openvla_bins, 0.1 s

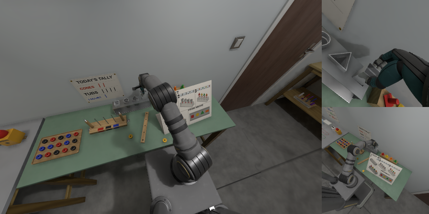R -143 -119 853, 0 66 75, -32 -71 62, 24, tips 12 21 104, 18 57 105, 3 58 105. Base. Camera 757, 0 -60 -80

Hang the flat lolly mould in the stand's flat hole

128 132 133 128 128 128 29 128 128 128 128 128 128 128 128 128 128 128 128
